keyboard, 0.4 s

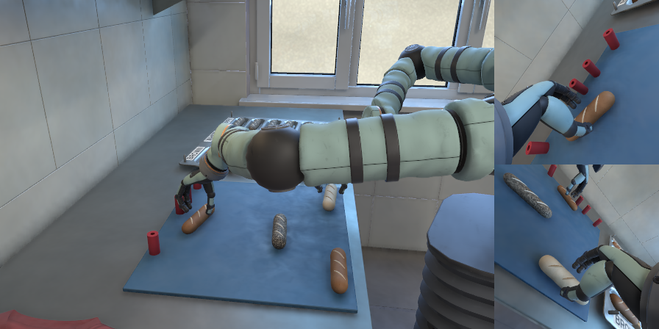R 206 471 961, 0 100 0, -97 0 25, 40, tips 13 13 105, 18 66 105, 4 66 106. L -118 469 862, 0 100 0, 91 0 -41, 40, tips 13 -13 104, 18 -66 105, 3 -66 105. Base. Camera 1270, 0 39 92, 100 1 0

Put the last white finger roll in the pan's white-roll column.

R> f17 x7 thumb 0 4 0 index 0 -4 -1 middle 0 -5 0 L> f17 x7 thumb 0 -4 0 index 0 4 0 middle 0 4 0
